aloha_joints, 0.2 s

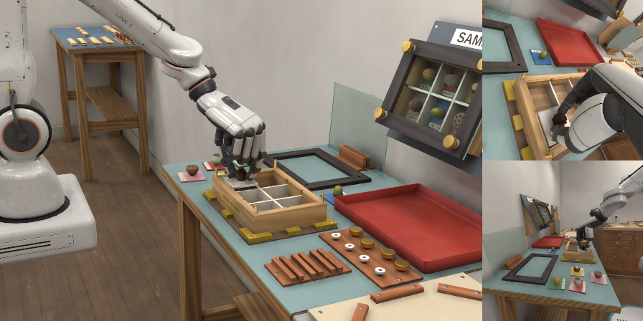R joints 0 -5 135 -62 39 77, 520 -84 75, 2 0 -100, 68 -73 1, 10, tips 21 45 176, 22 89 178, 9 64 89, -14 61 79, -31 60 72. Torso joints 469. Base. Camera 19 -1267 555, 37 87 -33, 92 -39 1
[0.005, -0.093, 2.352, -1.085, 0.678, 1.351, 0.07, 0.021, 0.045, 0.176, 0.022, 0.089, 0.178, 0.009, 0.064, 0.089, -0.014, 0.061, 0.079, -0.031, 0.060, 0.072, 0.469, 0.000, 0.000, 0.000]

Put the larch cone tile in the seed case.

[0.001, -0.086, 2.365, -1.109, 0.666, 1.389, 0.00, 0.021, 0.053, 0.174, 0.023, 0.081, 0.176, 0.009, 0.064, 0.089, -0.014, 0.060, 0.080, -0.030, 0.059, 0.072, 0.469, 0.000, 0.000, 0.000]
